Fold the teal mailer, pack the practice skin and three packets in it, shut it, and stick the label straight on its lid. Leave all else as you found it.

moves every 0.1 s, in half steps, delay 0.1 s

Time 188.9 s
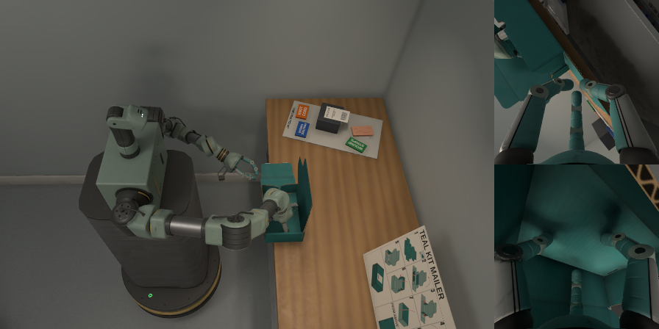C555 R537865439522596517487486598081t500451646i542525646m458524647e488772380 L505866492586532460471595514012t500514647i512493646m488493646e400865556

L527578496497440483500
L517554493
hold
Ri507498501
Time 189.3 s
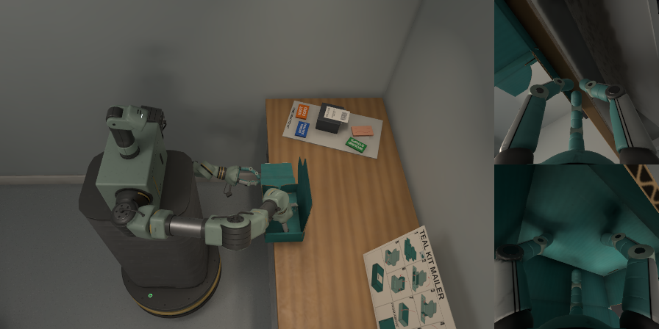C555 R537865439522596517487486598081t500452647i542525646m458524647e488772380 L509878494597521492479598501012t500514647i512493646m488493646e385876517

hold
hold
hold
hold
hold
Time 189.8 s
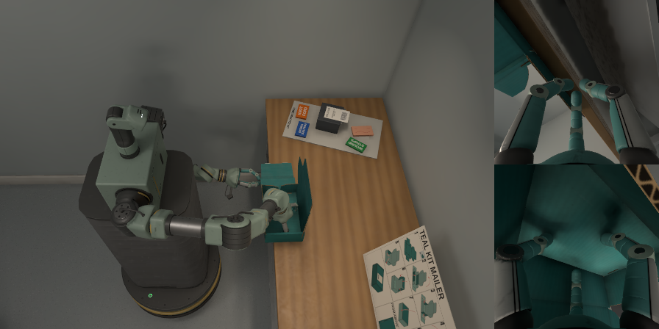C555 R537865439522596517487486598081t500452647i542525646m458524647e488772380 L509879493598521494479598501012t500514647i512493646m488493646e385877514

L500498498
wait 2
L510498500
R496514497 L520498501
Rt500498500 L528496502
R498514498500498500500 L528496502
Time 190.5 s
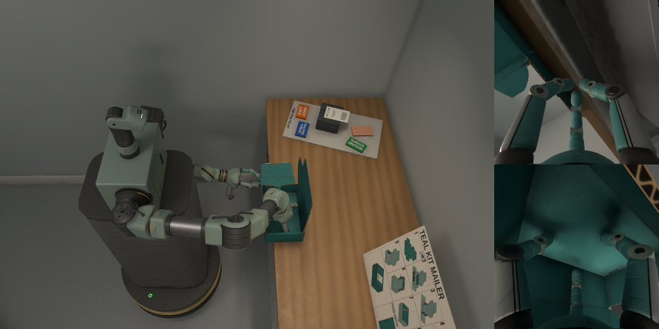C555 R537865439522596517487486598081t500452647i542525647m458524647e488772380 L511879493598521494479598501012t500514647i512493646m488493646e386877514

L528496502
L528496500
Ri506498501
L510496500
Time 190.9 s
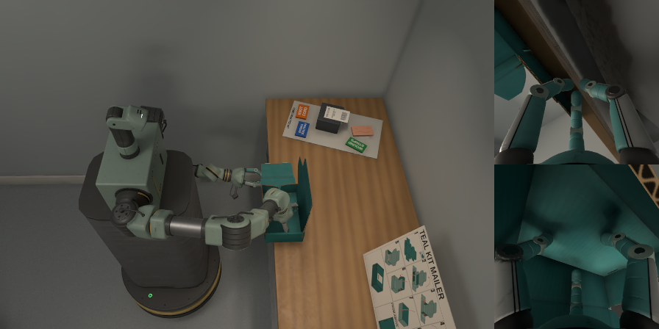C555 R537865439521596517487486598081t500451646i542525646m458524647e488772380 L516879494598521494479598501012t500514647i512493646m488493646e391878515

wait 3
Li500500501
L500498500
Ri506497502 Li500499501
hold
hold
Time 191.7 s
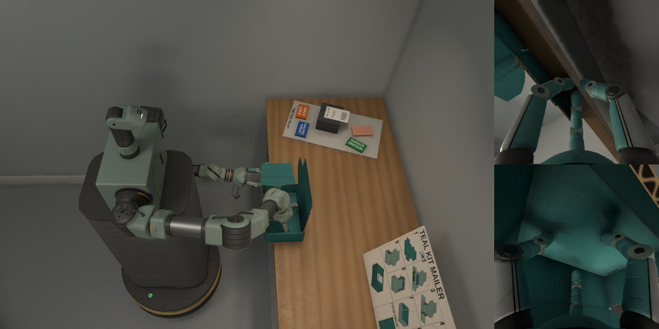C555 R537865439521596517487486598081t500451646i542525647m458524647e488772380 L517878494598521494479598501012t500514647i512494647m488493646e393878515

Rt500499501i506498501 L501488504500504500500t500508499i507495499m493496500
L501478508500508500500t500516500i516489499m486492500
L500468512502510502500t500524500i526483498m479488500
L502462514501514504500t500526500i534479497m477487500
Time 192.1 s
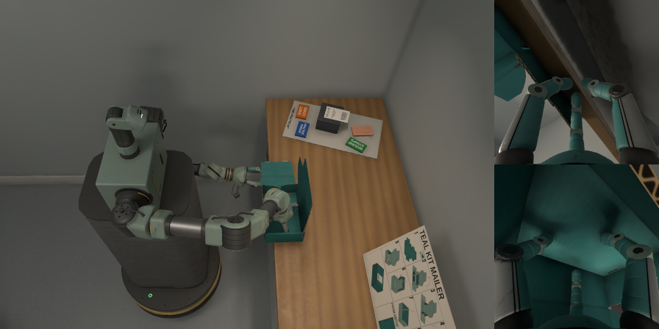C555 R537865439521596517487485598081t500451647i542524647m458524647e488773380 L517877494598521492479598502024t500521646i517491646m483490646e393877518

L507452517501526506500i531480496
Ri506498500 L511444518501540508500i524484496
Rt500499500 L518434517502554512500i515489497
L522428514505564517500i508493498
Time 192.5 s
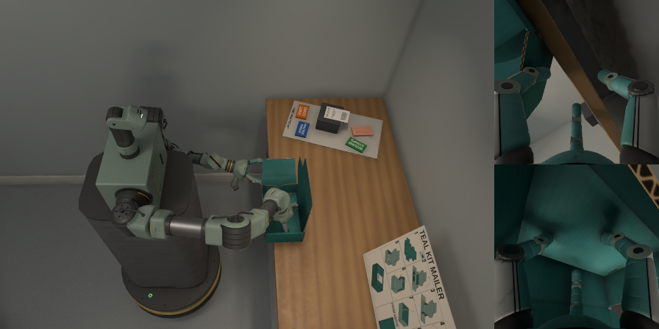C555 R537865439521596517487486598081t500451647i542524647m458524647e488772380 L518870497595523479477597506081t500546646i548473643m462478646e400874536

L525422508509566518500i502496500
L526422504511562520500i497499502
L527426498511556518500i494502503
L528430490512552516500i493504503
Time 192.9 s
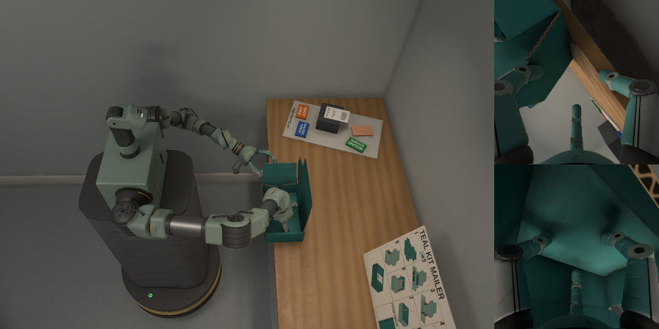C555 R537865439521596516487486598081t500451647i543524646m458524647e488772380 L522859497579533448473594519087t500547646i553468643m460477646e422850571

L529434484512548514500i493504503
Rt500500501i505499501 L530436478514548514500i493504502
L527438468516552513500i494504502
L525442455518558513500i495503501
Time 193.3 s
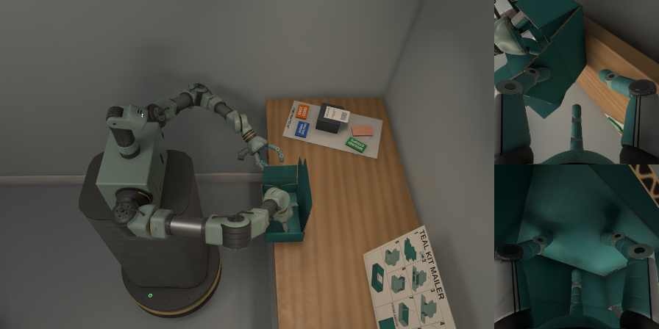C555 R537865439521596516487486598081t500451647i543524646m458524647e488772380 L526848495558543431472590534080t500546646i544474646m460477646e440825582

Rt500501500 L524448441522564514500
Rt500500499 L523456431524568512500i498501500
L520468426527564510500
L516480426527554506500i500499500
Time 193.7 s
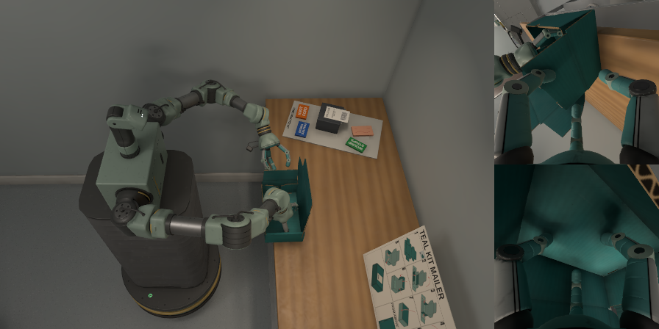C555 R537865439521596516487486598081t500451647i543524647m458524647e488772380 L530841487529556422481583553075t500547646i539478647m460477646e457816574

Rt500500501 L511494431528542504500i501498500
Rt500500501 L507506440528530502500i502498500
L506514452528516502500
L502518462528506502500i503498500
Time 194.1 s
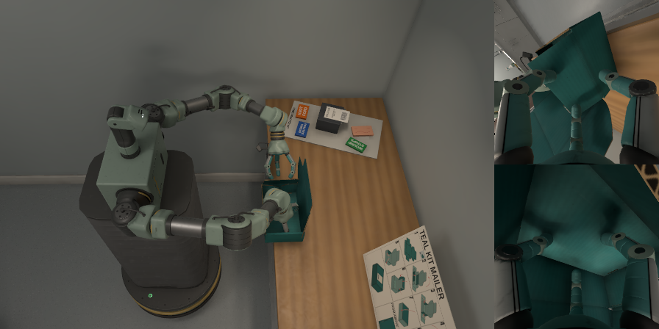C555 R537865439521596517487486598081t500451646i543525647m458524647e488772380 L532840476506568427495573568075t500547646i537478647m460477646e473810560

L501522468530500503500i504498500
Ri504499501 L501524470532500501500
L500526474534500501500i504499500
L499526478534500501500
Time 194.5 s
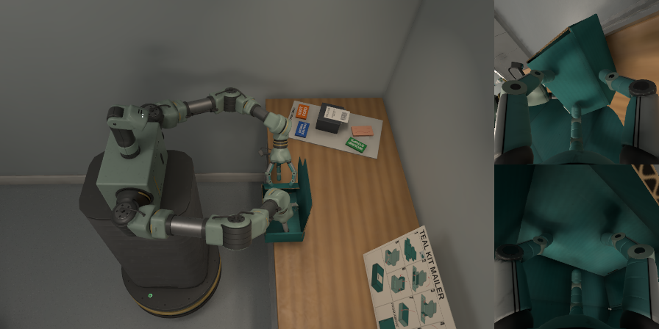C555 R537865439521596517486486598081t500451647i543524647m458524647e488772380 L532843470502579439497561579077t500547646i539476646m460477646e479805552

L501526484534500501500
L500524488530500501500i502501501
Ri504498501 Li499501500
L501508496
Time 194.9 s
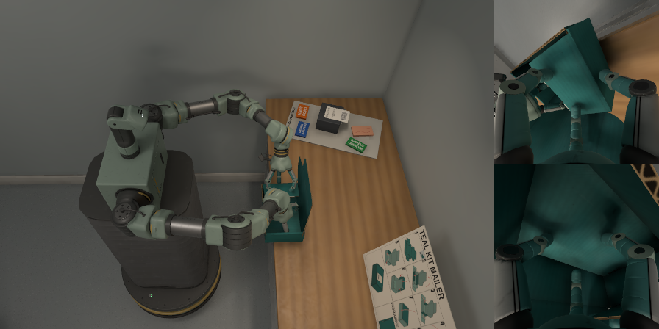C555 R537865439521596517486486598081t500452647i543525647m458524647e488772380 L533848468502590455497545589079t500547646i542475646m460475646e484801545

Li498502500m499502501
Li498502500
Li498502500
hold
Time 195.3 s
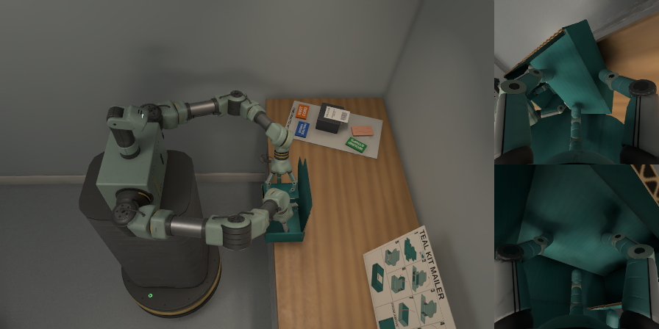C555 R537865439521596517486486598081t500452647i542525647m458524647e488772380 L533849467502591459496541591078t500547646i541476647m460476647e485800544

L498500500502500500500t500498500i498501500m501502500
L498520498512500500500t500495500i495502500m504503500
Ri504497501 L499548494526500500500
L500556490540500502500t500495500i496503500m504503500
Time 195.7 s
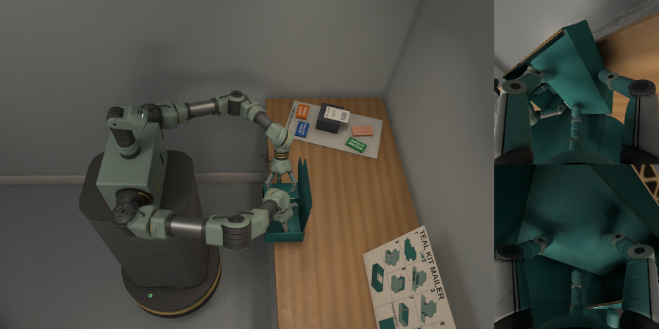C555 R537865439521596517486486598081t500452647i542525647m458524647e488772380 L533850467502592460497540592075t500545646i540477647m460477647e485800543

L499546492546500503500t500495500i496503500m504503500
L499530494548500502500t500495500i496503500m504503500
L498524498548500502500t500501500i496503500m504503500
Rt500499501 L498522500538500500500t500502500i496503500m505503500
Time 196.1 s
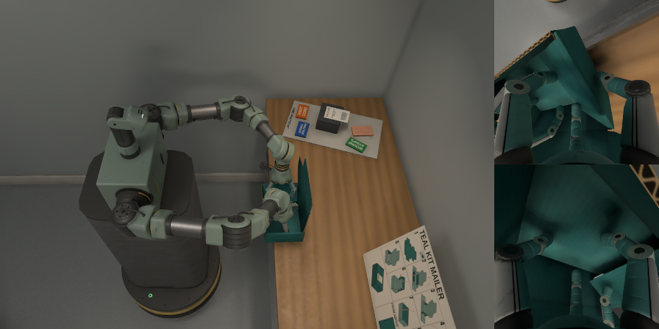C555 R537865439521596517486486598081t500452647i543525647m458524647e488772380 L533858467500599483496517598065t500539647i535479647m464479647e489798532

L499522506i496503500m505503500
L500520510i496503500m505504500
Ri503497500 L498520512i496503500m505504500
L498516510i496503500m505504500
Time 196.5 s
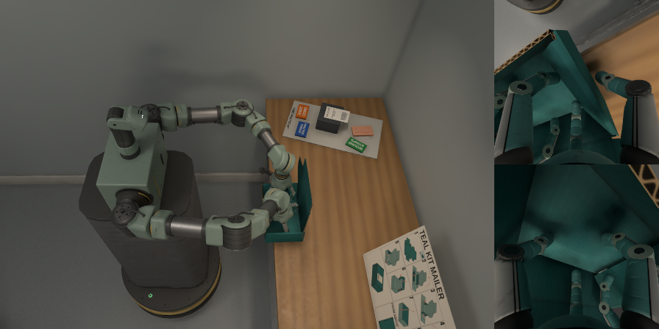C555 R537865439521596517486486598081t500452647i543525647m458524647e488772380 L533862468500600500496500600060t500541646i531481647m469481647e491796525

L499512508i496503500m505504499
Rt500498500 L499508508i496503500m505504499
Ri503496501 L499506508i496503500m505504499
L499504508i495503500
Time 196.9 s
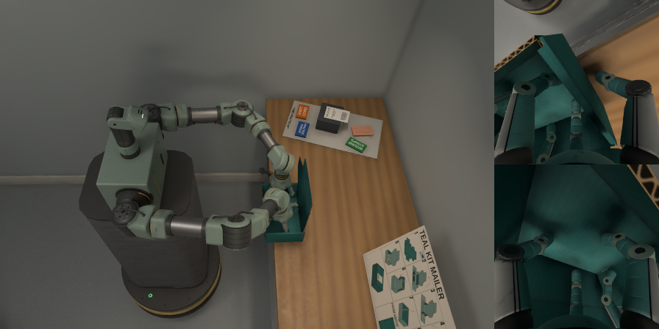C555 R537865439522596516486487598081t500452647i543525646m458524647e488772381 L533864469500600500496500600053t500541646i527484647m473484647e491797526

L499502508i495503500m504504500
L498504512i495504499m504504500
L498504514i495505499
Ri503496501 L500506514i494506499m505505499
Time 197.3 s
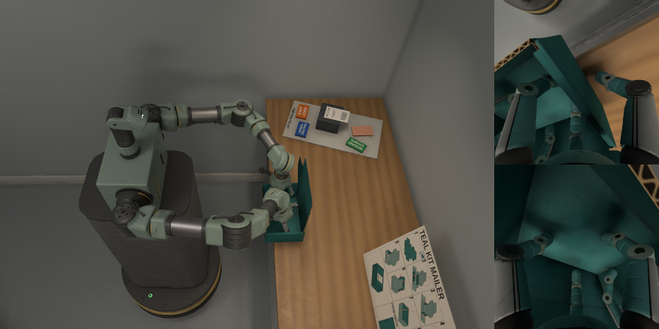C555 R537865439521596517486486598081t500452647i542525647m458524647e488772380 L532865470500600499496501600051t500541646i525483648m475483647e490798527

L499506516i495506499m506506499
Li495507499
L500506514i494508499m506507499
hold
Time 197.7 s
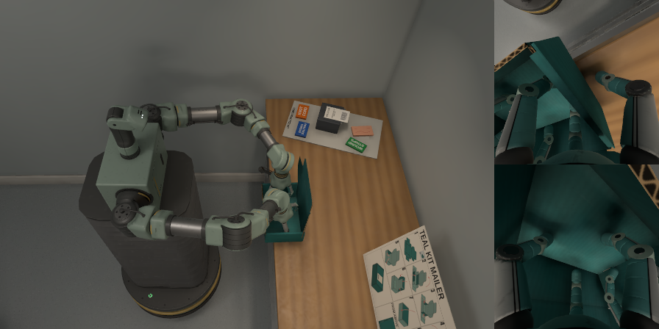C555 R537865439522596517486486598081t500452647i542525647m458524647e488772380 L532865471500600499496501600051t500541646i523482648m476482648e490798528

L498506510m506509498
Ri502495500 L499506508i493509498m507509498
L499506506i492510498
Lm507509498
Rt500497500 L501504506i492509498m507509498
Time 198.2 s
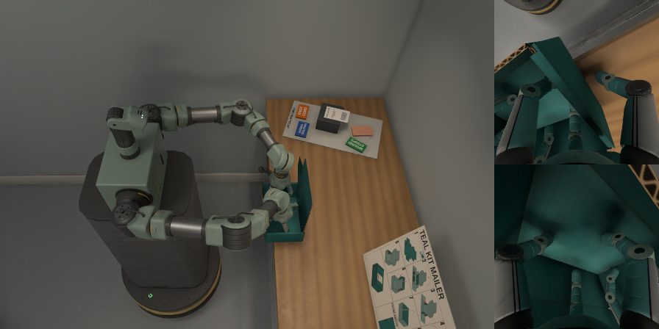C555 R537865439522596517486486598081t500452647i543525647m458524647e488772380 L532865470500600499496501600049t500541646i522482649m478482649e490798528

L501504504i492510498m507509498
L499504504m507509498
Ri502495501 Li492510497m507509498
Li492510497m507508498
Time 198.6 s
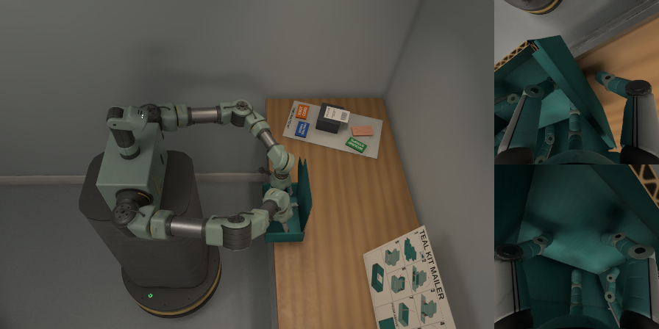C555 R537865439522596517486486598081t500451646i542525646m458524647e488772381 L532865470500600499496501600044t500541646i518484649m481485649e490798527

Li492510497m507509498
Rt500498501 Lm507509498
Li492510498m508509498
Li492510497
Li492510497m509510497
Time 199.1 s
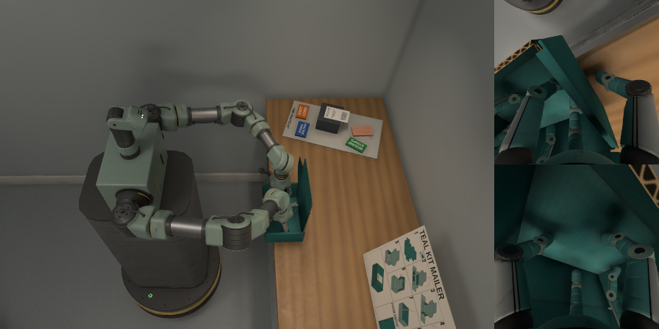C555 R537865439522596517486486598081t500452646i542525647m458524647e488772380 L532865469500600499496501600039t500541646i515486650m484486650e490798527

Li491511497m509510497
Ri502494501 Li491510497m509510497
L502504512i490511497m510510497
Lm510511496
Lt500491498i483515489m516515489
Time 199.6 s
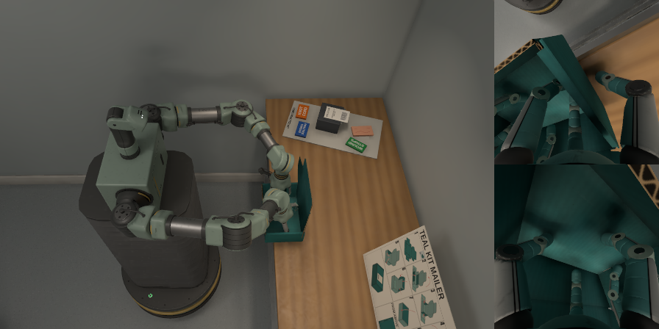C555 R537865439522596517486486598081t500452647i542525647m458524647e488772380 L532865469500600499496501600035t500541646i512488651m487487650e490798527

Lt500477493i469523475m530523476
Lt500467487i460528460m539528461
Ri501493500 Lt500473488i464526462m536525463
Rt500495500 Lt500477490i464521464m536521465
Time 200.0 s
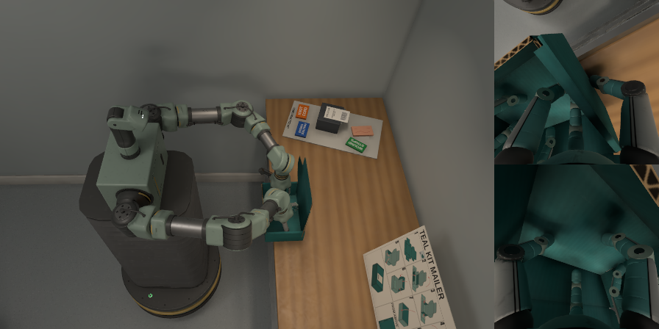C555 R537865439521596517486485598080t500453647i543526647m458524647e488772380 L532866470500600499496501600010t500527643i505497646m494497646e490799527

Li464516467m536515467
R497514493
Lt500481491i463516465m537516466
Lt500480490m538516465
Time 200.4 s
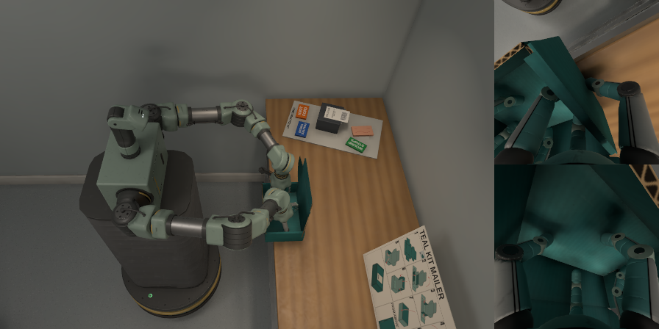C555 R537865440521596517486486598081t500452646i542525647m458524647e488772380 L532866471500600499496501600007t500523642i504503645m495503645e490799527

Rt500496501 Li462516464
Ri501494500 Lt500479490m538516464
Li461517463m539516463
Lt500479489i461517462
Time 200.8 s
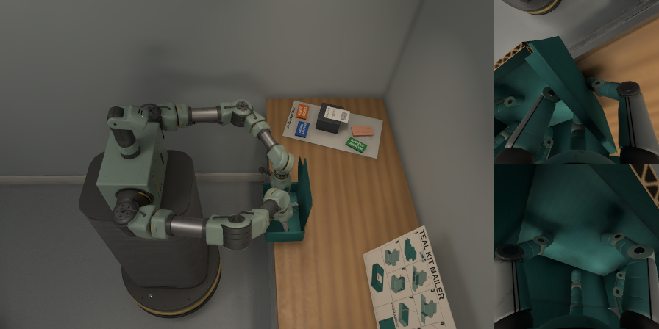C555 R537865439521596517486486598080t500452646i542524646m458524647e488772380 L532866471500600499496501600007t500523643i504503646m495503646e490798527

Lt500478489
hold
Lm540517461
Lt500478488
hold
Rt500495501
Ri502494501 Lt500480490i464516466m537516466
L497496504t500490496i481508488m519508488
L499494508t500501500i500500501m500500501
Rt500494500i502495501 L498494512t500502500i501499500m499499500
L498494514t500503500i502500499m498500499
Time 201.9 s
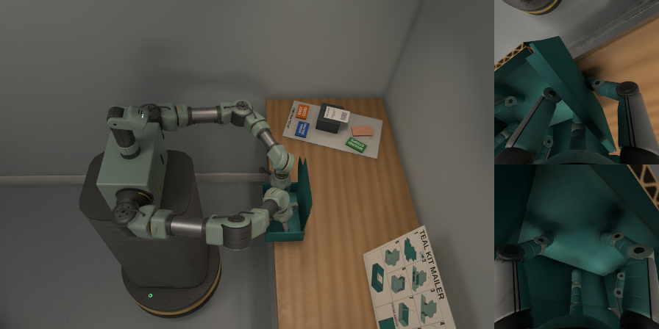C555 R537865439522596517486486598080t500452647i542524647m458524647e488772381 L532866471500600499496501600007t500523644i505502648m494502648e490798527

L498496516t500504500i503501498m497501498
L499496516t500512502i512495498m488494498
L500482514t500515502i524487496m476487496
Ri502496501 L500464510t500511502i527486495m475486495
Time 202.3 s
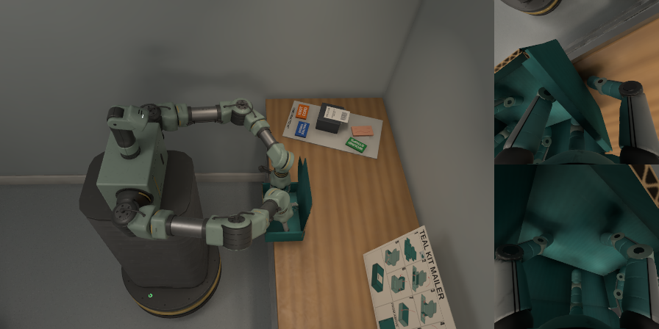C555 R537865439521596517486486598080t500452646i542524647m458524647e488772380 L532865473500600499496501600016t500529644i508496648m491496648e490798529

L499450506t500504501i523488495m479488495
L498444500t500498501i512493498m489493498
L498442498t500495501i498500503m502500503
L499442496t500494500i493503504m507503504
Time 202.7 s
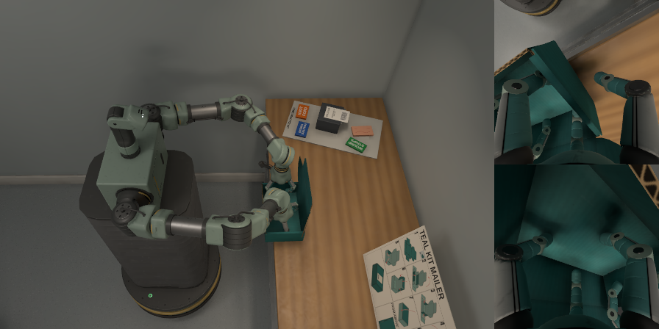C555 R537865440521596517486486598080t500451646i542523647m458524647e488772380 L532859474500600500496500600061t500538646i534482643m466482643e490794530

Ri502497501 L498442498t500494500i492504503m508504503
Rt500496501 L498442498t500495500
Ri502498501 L503454509t500497500
L509472522
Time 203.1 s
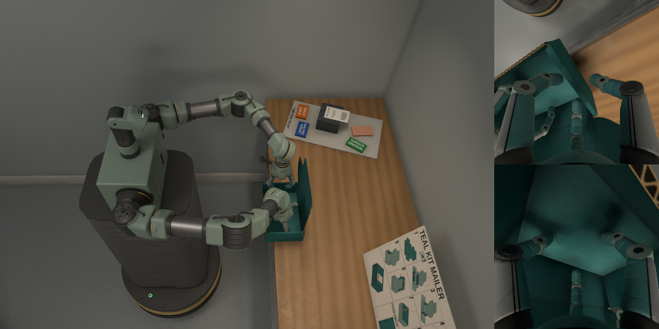C555 R537865440521596517486486598080t500451646i542523647m458524647e488772380 L532849474500600500496500600047t500531646i528485646m473485646e490787531

Ri502498500 L508492526i499500500
L505506517
L501514508
Rt500495500 L500518500
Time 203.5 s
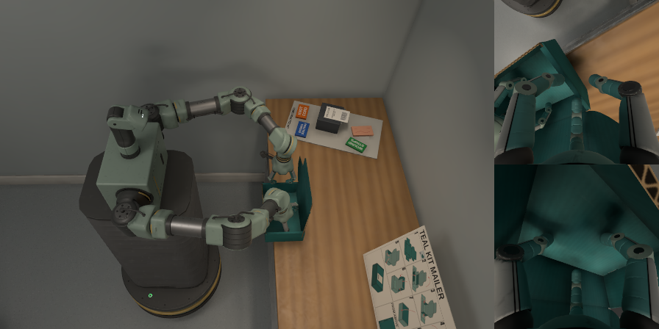C555 R537865439521596517486486598080t500452647i542524647m458524647e488772380 L534847478500600500496500600045t500530647i526485646m473485646e490786533

L498518498
Ri503498501 L498520498
L498522500
Li500499501
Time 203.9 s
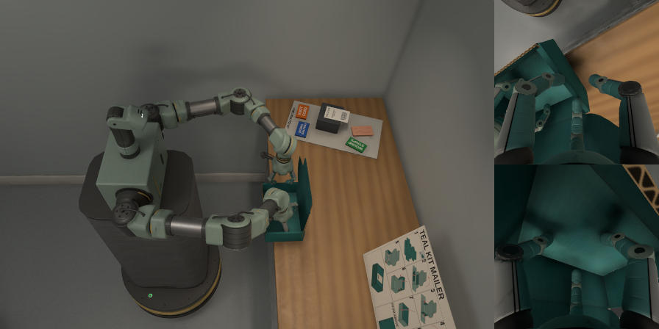C555 R537865439522596517486486598080t500452646i542524646m458524647e488772381 L534848478501600499496501600044t500530647i526486646m473486646e489787533

Ri503498501 L500512502m501498501
L498500502i500498502
L498488500m501498502
L498476500
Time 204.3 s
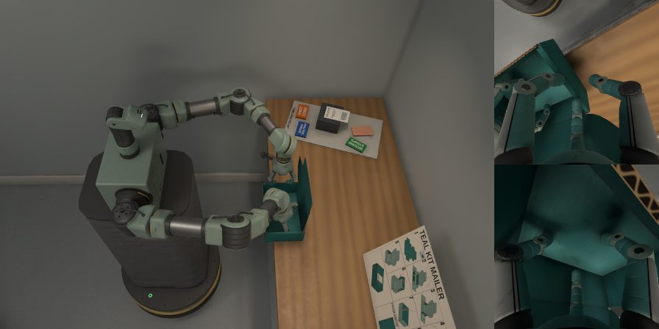C555 R537865439522596517486486598080t500452646i542524646m458524647e488772380 L534848478501600499496501600045t500530647i527485646m474485646e489787533

L498474498
Li499500500m500501500
Ri503499501 Li500501499m500501499
hold
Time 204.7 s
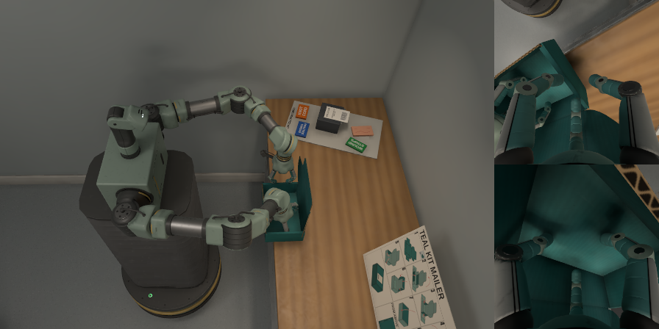C555 R537865439521596517486486598080t500452646i542524646m458524647e488772380 L534845478500600500496500600045t500530647i526484647m474484648e489785533

Ri504499501
hold
R503508496498498498500t500496501 L498488498
R517492497497496495500 L498460498
R528476502493490491500t500496501 L493434503498496500500
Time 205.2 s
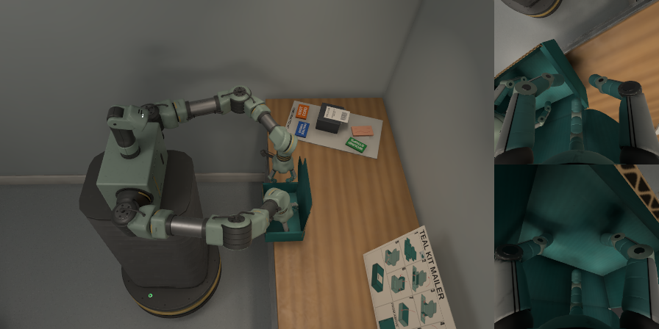C555 R537865439521596517486486598081t500451646i542524646m458524647e488772380 L534845478500600500496500600044t500530647i526485646m474485647e489784533

R522466514483478481500t500499500 L480430521488486498500
R508460524472464473500t500502500i498499500e502472541 L463440545478476497500
R493460531465456468500t500503499i497501499e502476541 L447454565471466493500
R489466533465456466500i497501499e502482539 L439462575465462492500
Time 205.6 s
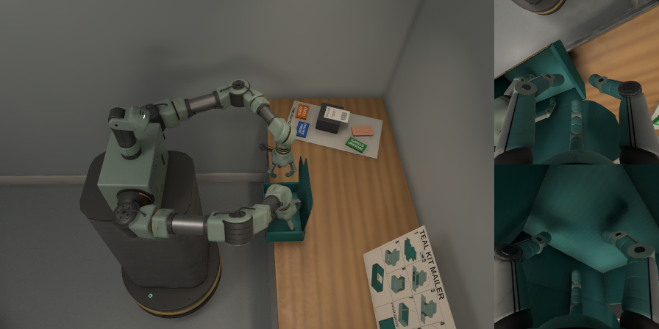C555 R542861440527595512474496597085t500448647i546523647m458524647e488769385 L532835480501600495490505599044t500530647i526485646m474485647e487778540

R488486526470462471500e503494533 L437466577463460492500
R495502519477470478500i499500500e506512527 L443472568465462492500
R511510510 L461482542476474496500
R530506503
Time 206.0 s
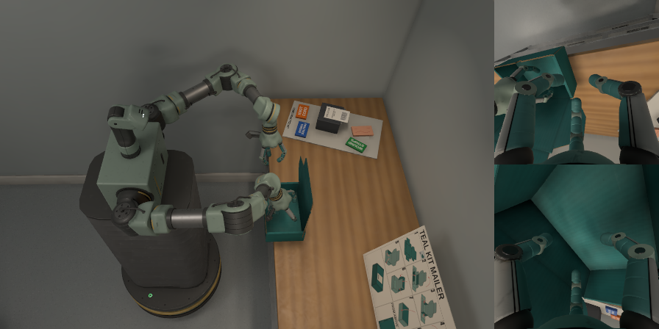C555 R540858445542591502454519587081t500451646i543524646m458524647e489766390 L522829493510596476469526591044t500530647i526485646m474485647e474779563

R549500498 L494494501
R559498497
R563498498500502498500
R565496500500502498500
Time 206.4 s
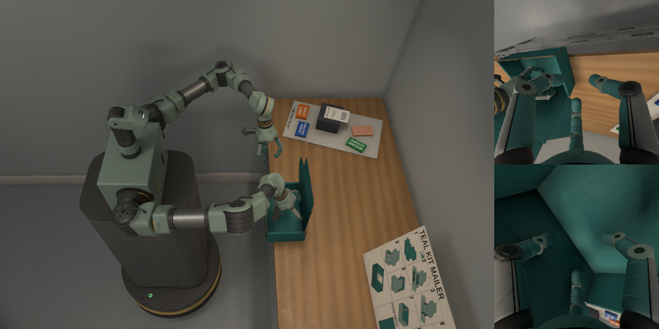C555 R548859445543590502452522585081t500451646i542524647m458524647e490770392 L520828495512595471464531588044t500530647i526485646m474485647e471780567

R565496500
R565496498500502500500
R565498496
R565498498500502498500
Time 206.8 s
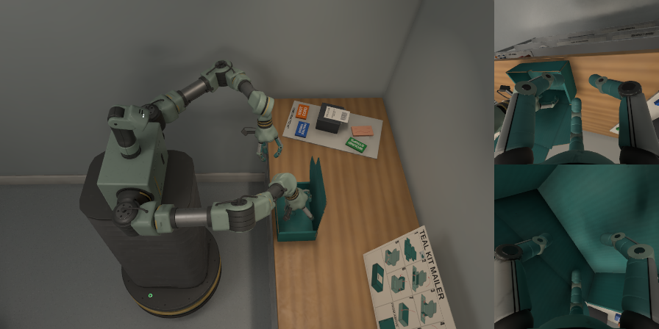C555 R559859446543590501453522585081t500451646i542524647m458524647e491775397 L520828495512595471464531588044t500530647i526485646m474485647e471780568

R565498496500502498500
R555488499500502498500
R523464498
R490440498
